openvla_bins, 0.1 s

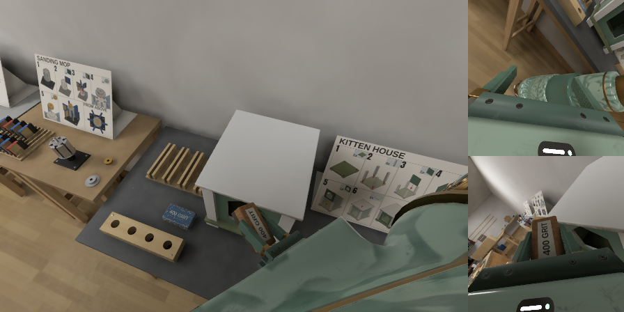R 43 147 507, -63 -51 58, 71 -11 69, 52. L -352 592 462, 23 -20 95, 91 -30 -28, 110. Base. Head -30 51. Camera 1618, 0 -63 -78

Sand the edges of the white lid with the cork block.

138 126 130 125 131 141 96 128 128 128 128 128 128 255 128 128 128 128 128
